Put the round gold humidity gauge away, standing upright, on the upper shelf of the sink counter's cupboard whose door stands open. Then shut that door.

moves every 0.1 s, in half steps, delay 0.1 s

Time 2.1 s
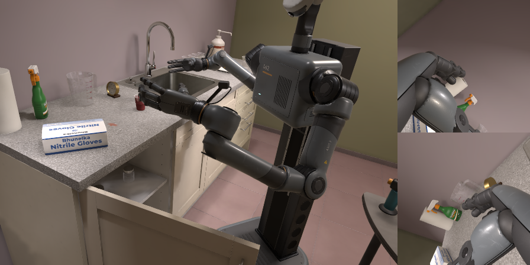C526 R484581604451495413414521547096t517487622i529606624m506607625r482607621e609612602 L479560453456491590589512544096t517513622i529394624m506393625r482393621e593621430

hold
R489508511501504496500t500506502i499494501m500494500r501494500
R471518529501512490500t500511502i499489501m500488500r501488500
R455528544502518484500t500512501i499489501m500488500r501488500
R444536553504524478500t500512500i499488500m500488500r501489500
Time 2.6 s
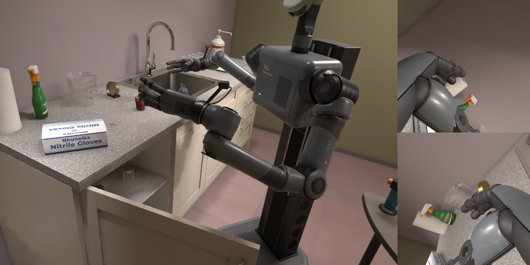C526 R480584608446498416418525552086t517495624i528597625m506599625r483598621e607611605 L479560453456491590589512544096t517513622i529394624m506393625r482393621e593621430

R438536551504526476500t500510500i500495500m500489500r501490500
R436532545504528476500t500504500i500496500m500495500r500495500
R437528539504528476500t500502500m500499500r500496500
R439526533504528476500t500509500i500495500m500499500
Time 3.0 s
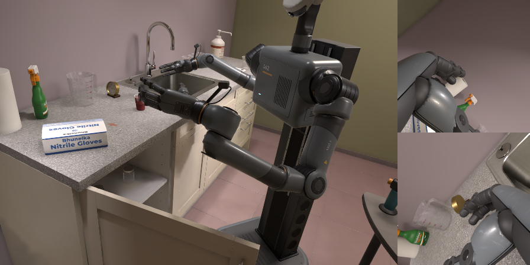C526 R466592619432511428435536567067t517505624i527590625m506588625r484588621e600608614 L479560453456491590589512544096t517513622i529394624m506393625r482393621e593621430

R438524529504530476500t500502500i500498500m500498500
R438522522505530474500t500505500i500497500m500497500
R439518516503528474500t500498500i500499500m500499500
R442516513504528476500t500498500
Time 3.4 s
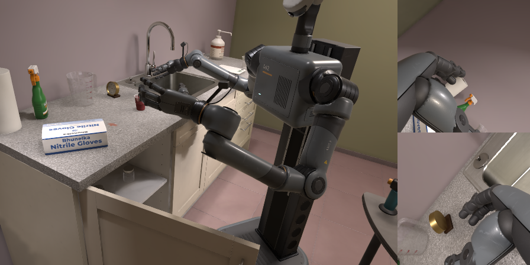C526 R452598626422527444458544579060t517510624i527586625m506586625r484586621e585610618 L479560453456491590589512544096t517513622i529394624m506393625r482393621e593621430

R444514507504528476500
R443510503504528476500
R442508499504528476500
R443508495504526476500
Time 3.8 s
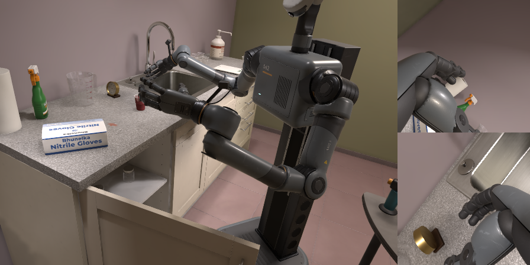C526 R439601628418543462484547587061t517508624i527586625m506586625r484586621e567609621 L479560453456491590589512544096t517513622i529394624m506393625r482393621e593621430

R444506491505526474500
R447504489505528474500e407462499
R446502485504528476500e407460491
R447502483504526476500e404460480
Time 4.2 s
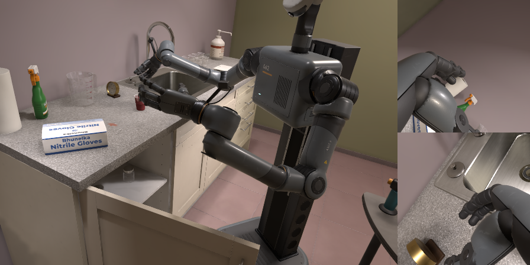C526 R427603627422559480511544589062t517508624i527586625m506586625r484586621e547603621 L479560453456491590589512544096t517513622i529394624m506393625r482393621e593621430

R448500479503526476500e403458469
R447500475503526476500
R448498471504526476500
R449496467504526476500
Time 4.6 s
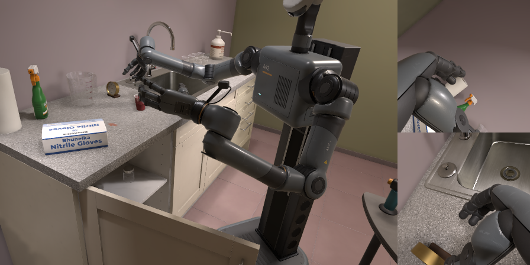C526 R416604623432573497537537585062t517508624i527586625m506586625r484586621e525594614 L479560453456491590589512544096t517513622i529394624m506393625r482393621e593621430

R455496469503522480500
R463498475504518487500
R478500483502510492500
hold
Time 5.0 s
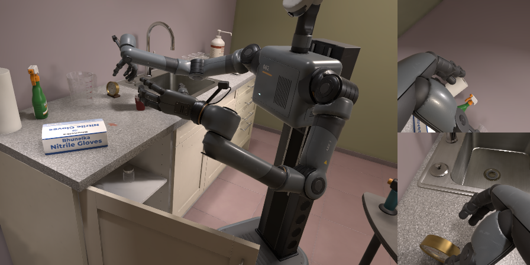C526 R407603617443582510554529579062t517508624i527586625m506586625r484586621e508585599 L479560453456491589589512545096t517513622i529394624m506393625r482393621e593621430

R500500500500500500500
hold
Rm500499500
R490518499498500499500t500504500i500495500m500495500r500495500
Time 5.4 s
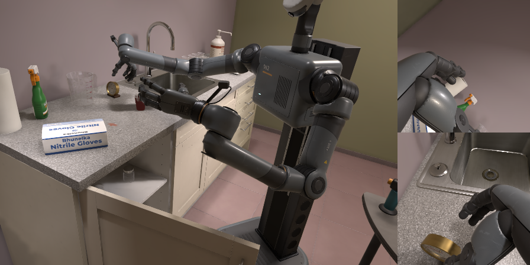C526 R407603617443582510555528579062t517508624i527586625m506586625r484586621e506584597 L479560453457491590589512544096t517513622i529394624m506393625r482393621e593621430

R473544501499502498500
R461562506499502498500
R458566509t500503500i500498500
R466558509t500511499i500494499m500497499 L500500500
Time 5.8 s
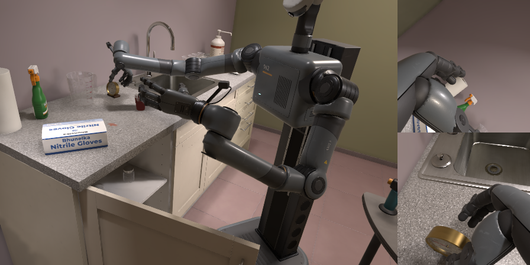C526 R401613618445583509556528578053t517511624i527581625m506582625r484582621e503582591 L479560453456491590589512544096t517513622i529394624m506393625r482393621e593621430

R475542508t500501500i500498500m500499500
R486522505i500501500
R496508501m500501500
Rm500501500
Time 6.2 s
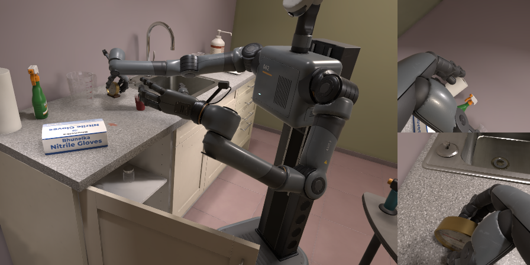C526 R396621619445583509556528578049t517514624i526579625m506580625r484582621e497577580 L479560453456491590589512544096t517513622i529394624m506393625r482393621e593621430

Ri500501500
Rt500501500i500499500m500499500
Rt500505500i500495500m500495500r500495500 L502508494499500498500
L506520485496500493500
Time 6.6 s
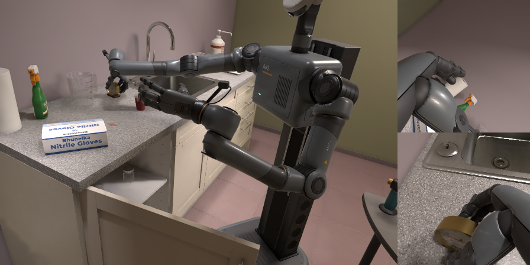C526 R396622619445583509556529578050t517513624i527580625m506580624r484581621e497577580 L479560453456491590589512544096t517513622i529394624m506393625r482393621e593621430

Rt500505500i500495500m500495500r500495500 L511536476494498486500
R500498500t500504500i500495500m500495500r500495500 L513546468491498481500
Rt500504500i500495500m500495500r500495500 L516552463489498480500
Rt500504500i500495500m500495500r500495500 L519558462487498478500
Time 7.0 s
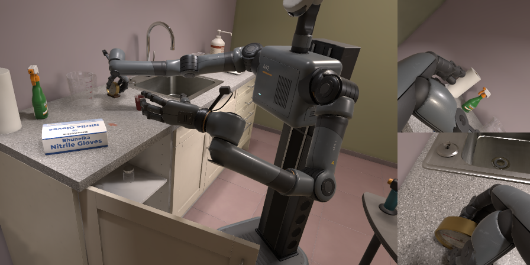C526 R396621619445583509556529578038t517519624i526573625m506574624r485575621e497577580 L481569447455501589589504545096t517513622i529394623m506393625r482393621e598619425

Rt500505500i500495500m500495500r500495500 L519560462486498475500
Rt500505500i500495500m500495500r500495500 L519560460486496475500
Rt500505500i500495500m500495500r500494500 L521558460488496476500e531486477
Rt500505500i500495500m500495500r500494500 L523558461488498476500
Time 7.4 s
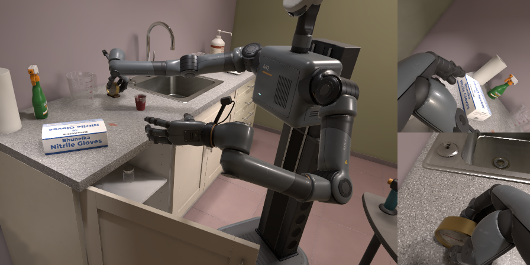C526 R396622619445583509556529578026t517524624i525567625m506568624r485569621e497577580 L485583438454518587588493548096t517513622i529394623m506393625r482393621e606616419

Rt500505500i500495500m500495500r500494500 L525556461486498477500
Rt500506500i499495500m500495500r501494500 L525556461486498477500
Rt500502500i500499500m500499500r501494500 L527556462488498476500
Rt501517495i499492497m500497498r500497499 L529556464488498476500
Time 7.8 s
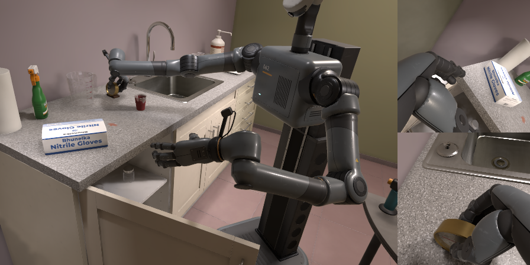C526 R396622619445583509556529578019t517527625i525563625m506563625r486562622e497577580 L491596430457534584584482550096t517513622i529394623m506393625r482393621e613612414

R501488496t503531488i499484494m500493497r500495498 L529556464488498476500
R501468488500498500500t504539481i498479491m500490495r500494498 L529554464488498476500
R505454466500492500500t504537483i498478491 L533552463486498475500e520482487
R513450439500484500500i498476490m500488495 L535552464486498477500
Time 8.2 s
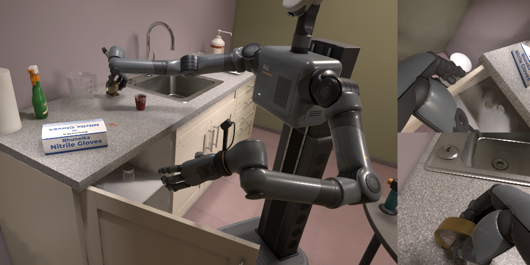C526 R396617617444583509555529579015t517531623i525563625m506563624r486562622e498578582 L497609422463549579579471554096t517513622i529394623m506393625r482393621e618608410

R520456420500478500500t504536483r501493497e526534542 L535552464487496478500
R528464408500474500500e525534536 L535552464488496476500
R534476401500472500500e526536526 L537552465488498476500
R537484402498470499500 L537552465486498475500
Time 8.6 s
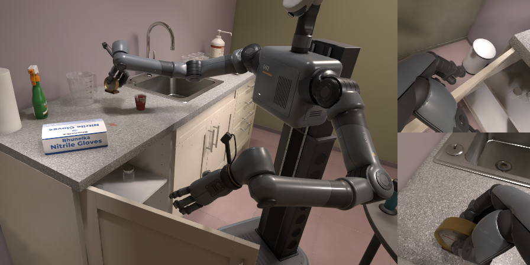C526 R401608599443582500541528587015t517531624i525563625m506562624r486561621e503585590 L505621413471562573572463559096t517513622i529394623m506393625r482393621e623604407

R541490404498468499500 L538550467486498475500
R547492405500466500500 L541550466487498478500
R550494408500466500500e525530515 L543550466487498478500
R554496409498466499500e523526515 L545550467486498475500
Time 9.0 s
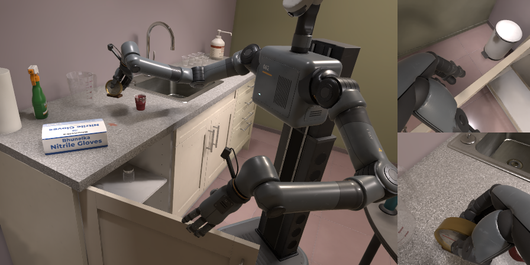C526 R411606578445582486519528594015t517531624i525563625m506562624r486561621e509593593 L514633405482573566564457564096t517513622i529394623m506393625r482393621e626599405

R560500411499464498500e524526511 L542548468488498476500
R561502415501462498500e525526509 L542544470487496478500
R565504416500462500500e525524509 L539540473489498480500
R569504417498462499500e525524509 L533532478490498483500
